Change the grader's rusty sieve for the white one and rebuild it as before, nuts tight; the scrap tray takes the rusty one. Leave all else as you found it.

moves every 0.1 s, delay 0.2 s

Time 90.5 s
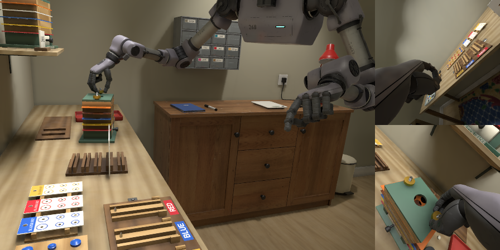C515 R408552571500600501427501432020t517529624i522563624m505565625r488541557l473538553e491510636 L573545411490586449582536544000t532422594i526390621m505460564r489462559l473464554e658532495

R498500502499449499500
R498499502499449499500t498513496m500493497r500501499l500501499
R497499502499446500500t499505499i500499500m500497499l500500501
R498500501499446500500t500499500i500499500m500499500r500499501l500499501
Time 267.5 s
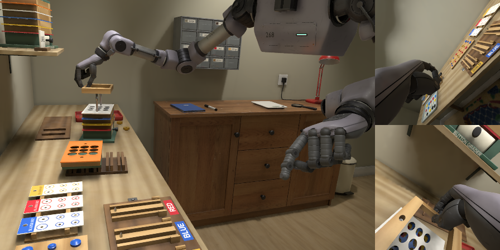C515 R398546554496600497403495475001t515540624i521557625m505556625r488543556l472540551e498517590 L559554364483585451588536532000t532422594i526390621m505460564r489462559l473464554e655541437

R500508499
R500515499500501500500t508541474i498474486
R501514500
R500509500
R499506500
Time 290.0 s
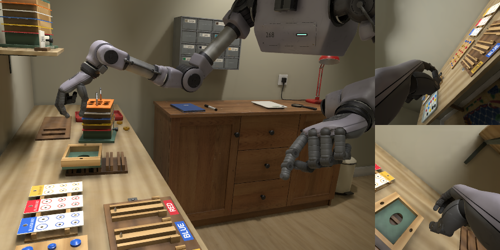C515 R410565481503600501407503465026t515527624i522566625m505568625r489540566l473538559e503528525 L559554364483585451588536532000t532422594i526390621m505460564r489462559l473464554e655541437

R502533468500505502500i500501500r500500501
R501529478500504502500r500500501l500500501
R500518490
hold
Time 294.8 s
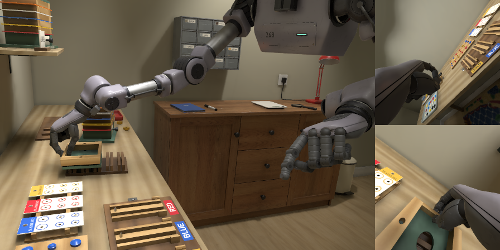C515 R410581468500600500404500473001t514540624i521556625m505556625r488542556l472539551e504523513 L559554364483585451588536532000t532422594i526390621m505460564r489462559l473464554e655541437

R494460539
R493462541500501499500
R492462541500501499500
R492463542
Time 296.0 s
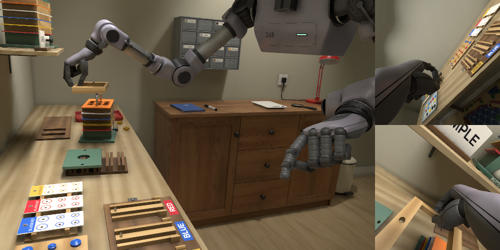C515 R402538525500600500403500477001t515540624i521556625m505556625r488543556l472540551e494525558 L559554364483586451588536532000t532422594i526390621m505460564r489462559l473464554e655541436

R491500554500501499500
R492502550500501500500
R494510537
R496516522500501500500
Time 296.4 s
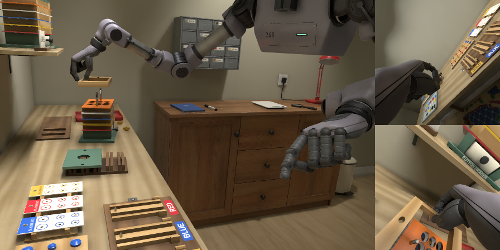C515 R399538548500600500402500479001t515540624i521556625m505556625r488543556l472540551e494518581 L558554365483586451588536532000t532422594i526390621m505460564r489462559l473464554e655541436

R498512509
hold
hold
hold
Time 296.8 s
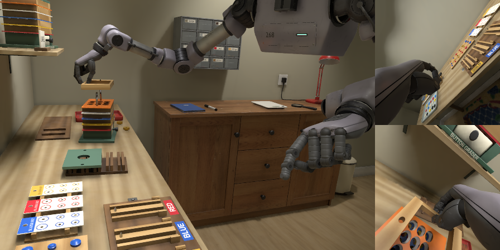C515 R398543554500600500402500479001t515540624i521556625m505556625r488543556l472540551e496517586 L559554364483585451588536532000t532422594i526390621m505460564r489462559l473464554e655541437

R501502500499499501500
R501504500498499501500
R501505501498499501500
R500505500
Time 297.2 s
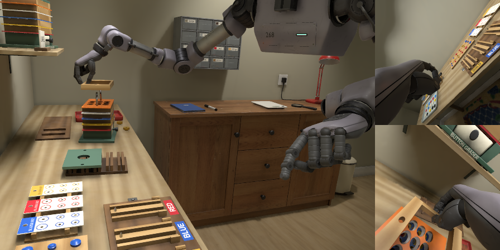C515 R398544554499600499402499479001t515540624i521556625m505556625r488543556l472540551e496517587 L559554364483585451588536532000t532422594i526390621m505460564r489462559l473464554e655541437

R500506500
R500506500
hold
R500501500
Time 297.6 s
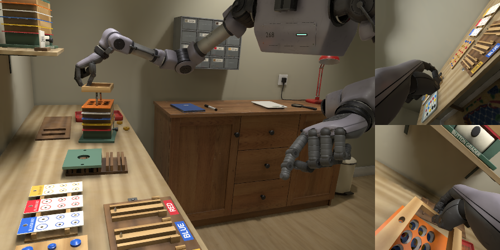C515 R398546554498600498402498478001t515540624i521556625m505556625r488543556l472540551e497517588 L559554364483585451588536532000t532422594i526390621m505460564r489462559l473464554e655541437

hold
hold
R500508500
R500515500
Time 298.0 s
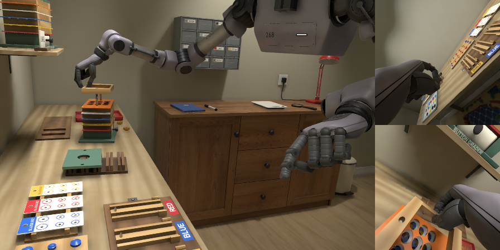C515 R398547554498600498402498478001t515540624i521556625m505556625r488543556l472540551e498518588 L559554364483585451588536532000t532422594i526390621m505460564r489462559l473464554e655541437

R501514500
R500509500
R499506500
R500505500
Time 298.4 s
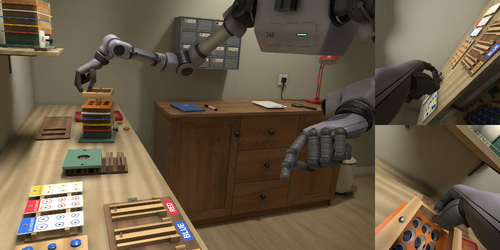C515 R398553554498600498402498478001t515540624i521556625m505556625r488543556l472540551e499520586 L559554365483585451588536532000t532422594i526390621m505460564r489462559l473464554e655541437

R500503500
R500501500
hold
Ri498475487
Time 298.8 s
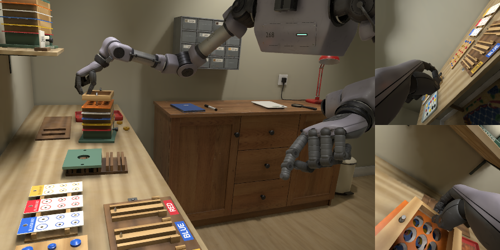C515 R398554554498600498402498478001t515540624i521556625m505556625r488543556l472540551e499520586 L559554364483585451588536532000t532422594i526390621m505460564r489462559l473464554e655541437

R500501500
R500507500
R500514500
R500514500
R500510500t506533483i498481491m500483491
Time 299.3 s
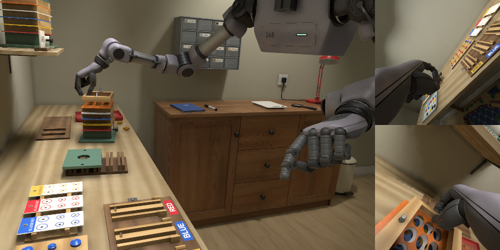C515 R398557554498600498402498478001t515540624i521556625m505556625r488543556l472540551e499521585 L559554364483585451588536532000t532422594i526390621m505460564r489462559l473464554e655541437

R500505500t502512496i499493498m500494498
Rt500499500i500501500m500501500
hold
Rt500500499
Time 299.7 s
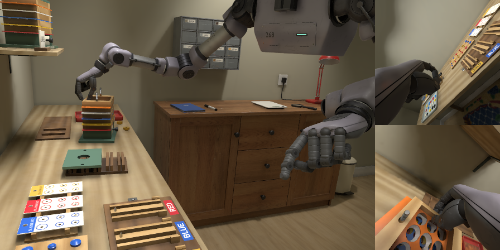C515 R398559554498600498402498478004t515538624i521557625m505556625r488543556l472540551e500522584 L558554364483585451588536532000t532422594i526390621m505460564r489462559l473464554e655541437

Ri500501500m500501500
Rt500498500i500503500m500503500
Rt500493500i501507500m500507500r500499503l500499502
Rt500488500i501509500m500509500r500498506l501498505
Rt500492500i501506500m500506500r500497507l501497506
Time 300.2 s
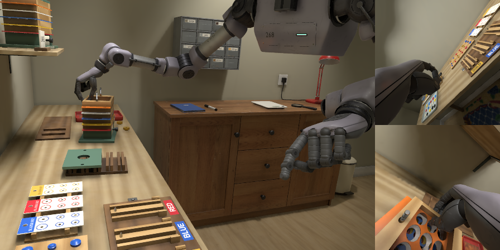C515 R398560554498600498402498478009t515536624i522560625m505559625r488543556l472540551e500522584 L559554364483585451588536532000t532422594i526390621m505460564r489462559l473464554e655541437

Ri500502500r500499505l500498505
Rr500499504l500500504
hold
Rr500500502
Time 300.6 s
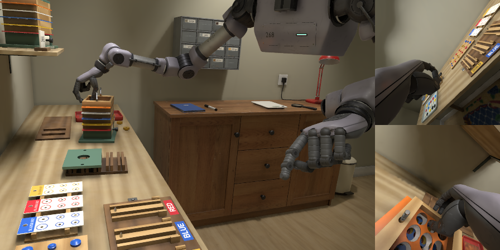C515 R398560554498600498402498478025t515527624i522567625m505566625r489540564l473537558e500522584 L559554364483585451588536532000t532422594i526390621m505460564r489462559l473464554e655541437

Rl500500501
hold
hold
R500481500
R500464498t500498500i500503500m500503500
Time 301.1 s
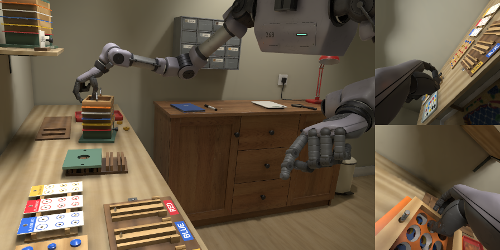C515 R398560554498600498402498478025t515527624i522567625m505566625r489540566l473538560e500522584 L559554364483585451588536532000t532422594i526390621m505460564r489462559l473464554e655541437

R501463487t500494500i501506500m500506500
R505473472t500492500i501508500m500508500
R509490459m500506500
R510505452
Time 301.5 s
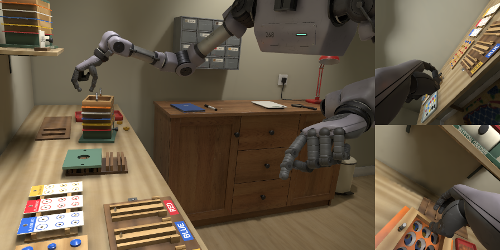C515 R399546548498600498402498478035t515522624i523572625m505572625r489540566l473538560e497520583 L558554365483585451588536532000t532422594i526390621m505460564r489462559l473464554e655541437

R510514450
R510517451501499499500
R510519451
R510520452
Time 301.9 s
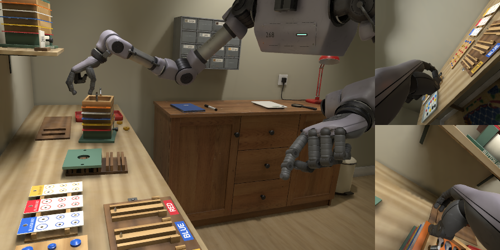C515 R403551524499600498403499478042t515519624i523575625m505575625r489540566l473538560e498529562 L559554364483585451588536532000t532422594i526390621m505460564r489462559l473464554e655541437

R510521454
R509523454
R509524453501499500500
R510524452
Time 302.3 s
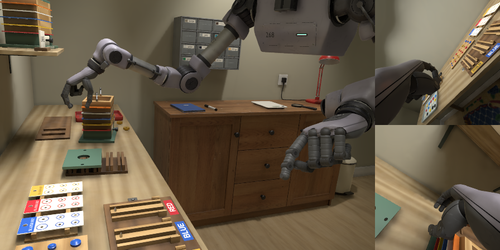C515 R406559506499600498403499477042t515519624i523575625m505575625r489540566l473538560e503533542 L559554365483585451588536532000t532422594i526390621m505460564r489462559l473464554e655541437

R510524454
R510525454
R509524455500500500500
R509524456
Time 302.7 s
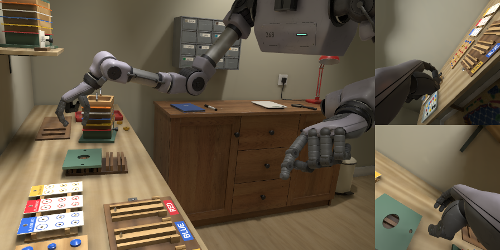C515 R410571483500600499403500477042t515519624i523575625m505575625r489540566l473538560e507531525 L559554364483585451588536532000t532422594i526390621m505460564r489462559l473464554e655541437

R507524465
R505524477
R503516488
hold
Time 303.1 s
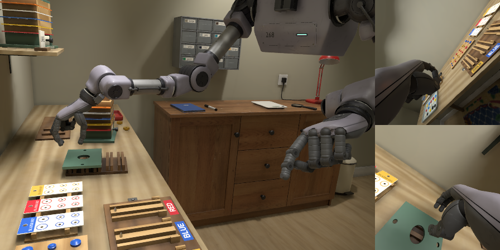C515 R413580470500600500403500477042t515519624i523575625m505575625r489540566l473538560e508526514 L559554364483585451588536532000t532422594i526390621m505460564r489462559l473464554e655541437

R500500500500500500500
hold
R500502501
R500509501500498500500
R500517501500497500500
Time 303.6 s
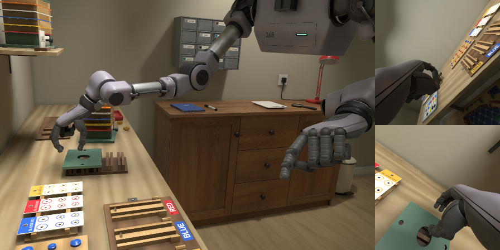C515 R413582469500600500403500476042t515519624i523575625m505575625r489540566l473538560e508526513 L559554364483585451588536532000t532422594i526390621m505460564r489462559l473464554e655541437

R500519501500498500500
R499516500500499500500
R499509500
hold
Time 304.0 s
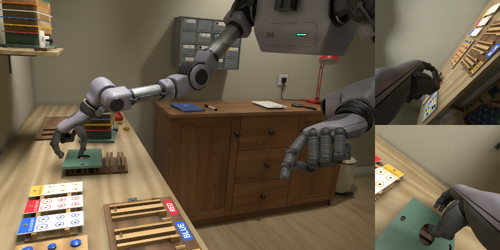C515 R413589469500600500404500474042t515519624i523575625m505575625r489540566l473538560e506525513 L559554364483585451588536532000t532422594i526390621m505460564r489462559l473464554e655541437

hold
Rt500501500i500498500m500499500
Rt500504500i500495500m500495500
hold
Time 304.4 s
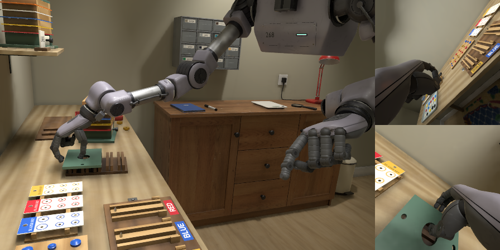C515 R413590469500600500404500473041t515519624i523575625m505575625r489540566l473538560e506525513 L559554364483585451588536532000t532422594i526390621m505460564r489462559l473464554e655541437

Rt500504500i500495500m500495500
Rt500499500i500495500m500495500
Ri500499500m500499500
Rt501508499i500497499m500497499r500500499l500500499
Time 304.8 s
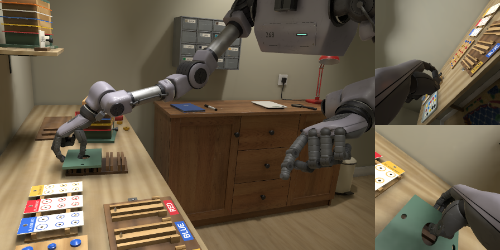C515 R413590469500600500404500473034t515521624i522569626m505570625r489540566l473538560e506525513 L559554364483585451588536532000t532422594i526390621m505460564r489462559l473464554e655541437

Rt502518496i500495498m500495497r500500497l500500497
Rt502523495i499491498m500492497
Ri499491498r500500497
Ri499489498m500490497r500500497l500500498
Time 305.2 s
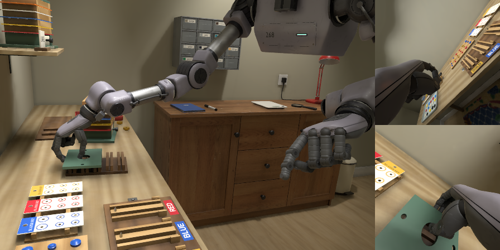C515 R413590469500600500404500473031t515523624i522569625m505569625r489540564l473538557e506525513 L559554364483585451588536532000t532422594i526390621m505460564r489462559l473464554e655541437

Rl500500498
Rr500500497l500500498
R500497500l500500498
R499481503r500501497l500501498
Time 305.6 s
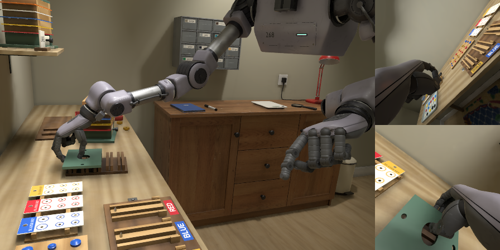C515 R413590469500600500404500473031t515523624i522568625m505569625r489540560l473538555e506525513 L559554364483585451588536532000t532422594i526390621m505460564r489462559l473464554e655541437

R498464507
R495456519r500501498l500501498
R494459531501501500500
R494460538m500491497r500501499l500501498
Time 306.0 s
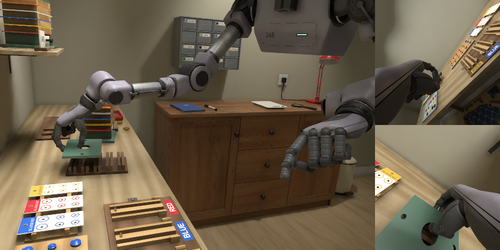C515 R412575475499600500404499474031t515523624i522568626m505569625r488541557l473539552e508528517 L559554364483585451588536532000t532422594i526390621m505460564r489462559l473464554e655541437

R494462539500501499500
R493462540500502499500
R492462541
R491465542500502499500
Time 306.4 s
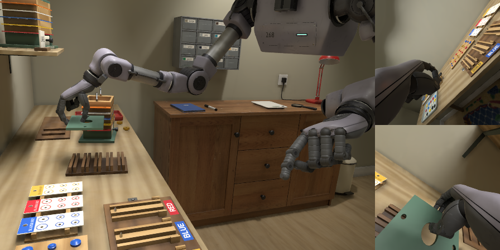C515 R410560490500600500403500476031t515523624i522568626m505569625r488542556l472540551e505531528 L559554364483585451588536532000t532422594i526390621m505460564r489462559l473464554e655541437

R491467545
R491471547500502500500
R491475549500502500500
R491481552500502499500
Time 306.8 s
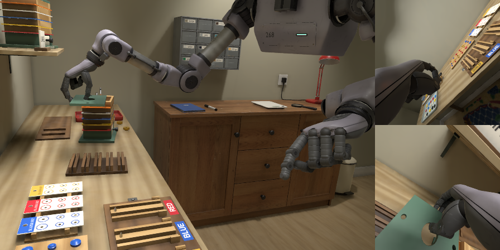C515 R407546509500600500402500478031t515523624i522568626m505569625r488542556l472540551e499530544 L559554364483585451588536532000t532422594i526390621m505460564r489462559l473464554e655541436

R491486552
R491492554500502500500
R491496554500502500500
R491499553500502500500
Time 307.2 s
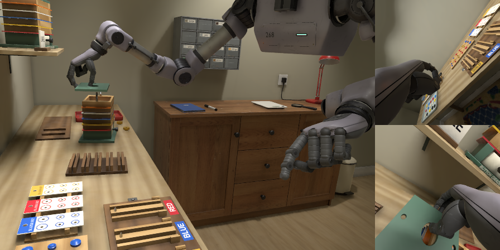C515 R403540535500600500402500481031t515523624i522568626m505569625r488542556l472540551e496525567 L559554365483586451588536532000t532422594i526390621m505460564r489462559l473464554e655541436

R491501550500502500500
R494508538
R497515523500501500500
R499512509
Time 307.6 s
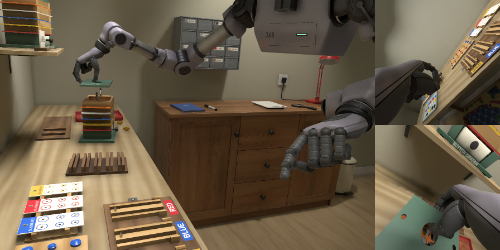C515 R401542554500600500401500483031t515523624i522568626m505569625r488542556l472540551e497517587 L558554365483586451588536532000t532422594i526390621m505460564r489462559l473464554e655541436

R499504502
hold
hold
R501502500499500499500
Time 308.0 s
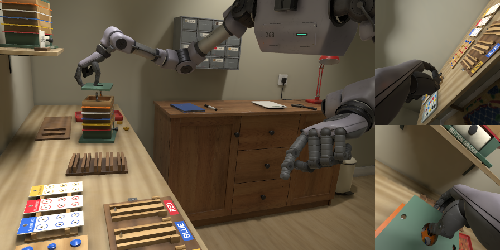C515 R400544555500600500401500484031t515523624i522568626m505569625r488542556l472540551e498517589 L559554364483585451588536532000t532422594i526390621m505460564r489462559l473464554e655541437

R501504500
R501505501499500499500
R501506500
R500506500
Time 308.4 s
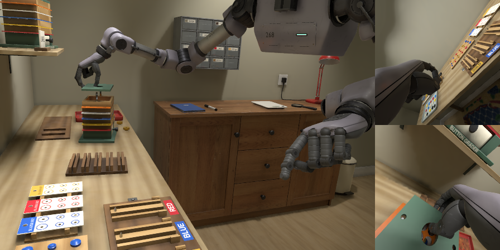C515 R401546555501600498401501484031t515523624i522568626m505569625r488542556l472540551e498517590 L559554364483585451588536532000t532422594i526390621m505460564r489462559l473464554e655541437

R500506500
hold
R500501500
hold
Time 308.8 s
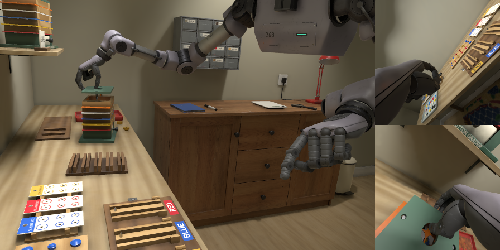C515 R401548555501600498401501484031t515523624i522568626m505569625r488542556l472540551e499518589 L559554364483585451588536532000t532422594i526390621m505460564r489462559l473464554e655541437

hold
R500508500
R500515501
R501514500
R500508500
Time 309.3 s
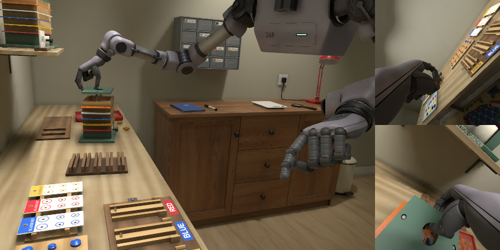C515 R401552555501600498401501484031t515523624i522568626m505569625r488542556l472540551e499519588 L559554364483585451588536532000t532422594i526390621m505460564r489462559l473464554e655541437

R499506500
R500506500
hold
hold
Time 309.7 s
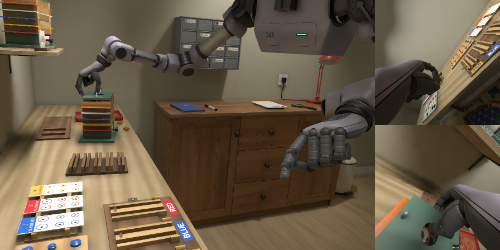C515 R401555555502600498401501484031t515523624i522568626m505569625r488542556l472540551e500521587 L559554364483585451588536532000t532422594i526390621m505460564r489462559l473464554e655541437

hold
R500501500
R500503500t501516496i499492498m500493498r500501499
R500503500t500505499i500497499m500498499r500501500
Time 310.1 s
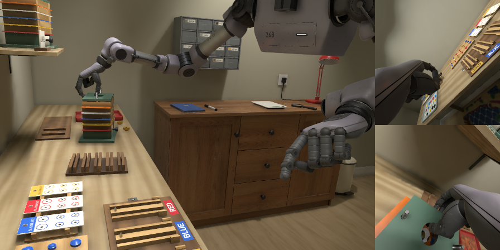C515 R401556555501600498401501484031t515523624i522569626m505569625r488542556l472540551e500521587 L559554364483585451588536532000t532422594i526390621m505460564r489462559l473464554e655541437

Rt500499500i500501500m500501500r500499500
Rr500499501
Ri500501500m500501500
Rt500499500i500501500m500501500
Rt500497500i500503500m500503500
Rt500496500i500504500m500504500
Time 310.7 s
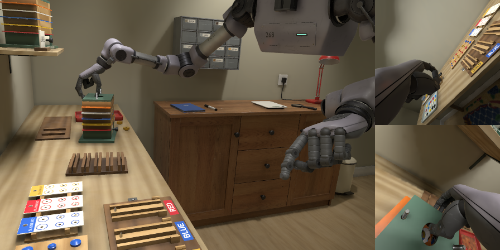C515 R401556555501600498401501484037t514520624i523571626m505571625r488542557l472540551e500521587 L559554364483585451588536532000t532422594i526390621m505460564r489462559l473464554e655541437

Ri500504500r500500501l500499501
Rt501500500r500499505l500499504
Rr500499505l500498506
Rr500499506
Rr500499505l500499504
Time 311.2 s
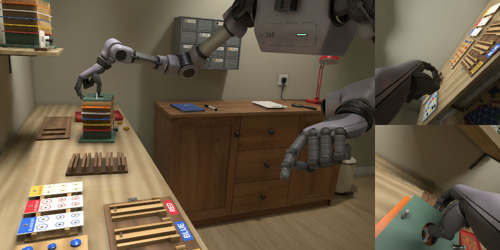C515 R401556555501600498401501484042t515518624i523575626m505575625r488541560l473539553e500521587 L559554364483585451588536532000t532422594i526390621m505460564r489462559l473464554e655541437

Rl500500503
hold
R500497500
R500486500
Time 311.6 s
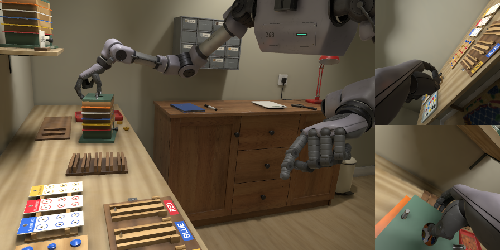C515 R401556555501600498401501484042t515518624i523575626m505575625r489540566l473538559e500521587 L559554364483585451588536532000t532422594i526390621m505460564r489462559l473464554e655541437

R499474500
R499469500
R500474500
R501485500
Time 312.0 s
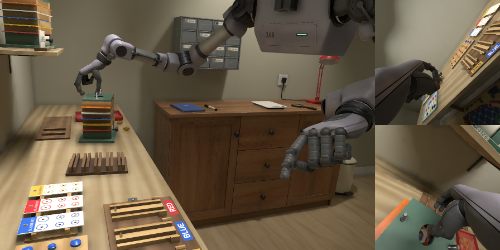C515 R401548555501600498401501484042t515518624i523575626m505575625r489540566l473538559e498517589 L559554364483585451588536532000t532422594i526390621m505460564r489462559l473464554e655541437

hold
R500500500
hold
L500499500
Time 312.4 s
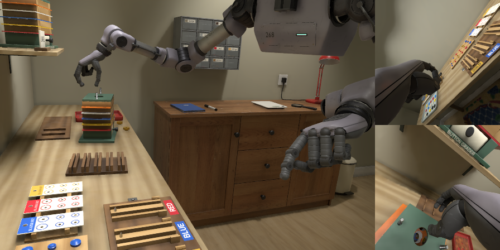C515 R401543555501600498401501484042t515518624i523575626m505575625r489540566l473538559e498516590 L559554364483585451588536532000t532422594i526390621m505460564r489462559l473464554e655541437

R500495500e501495501 L500495500e500495500
R500487500e501487501 L500487500e500487500
R499481500e500481500 L500481500e500481500
R500481500e501481500 L500481500e500480501
R500486500e501485500 L500486500e499485501
